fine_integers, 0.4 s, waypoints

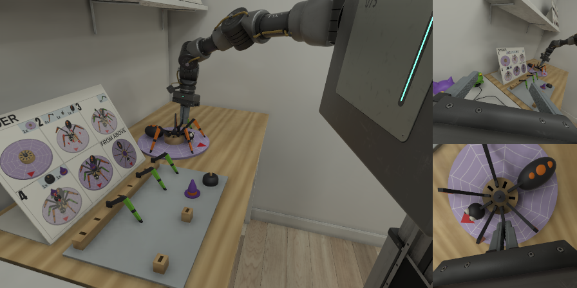R 516 -662 81, 8 15 -98, 88 -47 0, 6. L 545 293 306, 51 -85 -15, -86 -51 -4, 110. Base. Camera 316 362 485, 5 -90 -44, -100 -8 5
51625,-66214,8117,-26081,-15669,-2278,555,54489,29318,30582,17248,-10161,15213,11000,0,0,0

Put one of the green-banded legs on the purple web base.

51609,-66146,6964,-26084,-15683,-2283,21,54508,29315,30573,17252,-10161,15211,11000,-4,-3,-3
